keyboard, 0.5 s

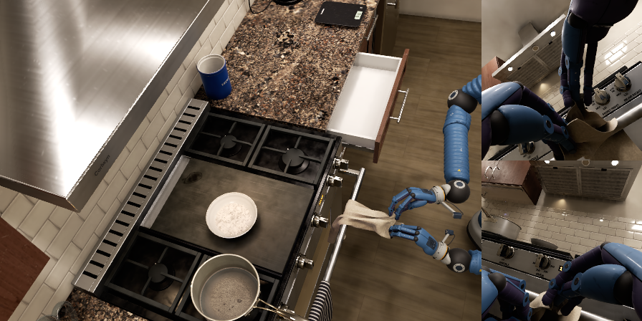R 313 1503 813, -79 49 -37, -59 -76 26, 0, tips 9 44 141, 22 36 139, 6 53 147, -11 42 138. L 304 1551 783, -82 29 49, 31 95 -4, 0, tips 9 -36 143, 16 -45 143, 5 -50 145, -11 -42 138. Camera 2310, -14 79 60, 99 17 0

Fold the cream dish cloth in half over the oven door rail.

R> d4 f5 i2 q1 j5 L> a2 f1 w2 i6 e1 j2
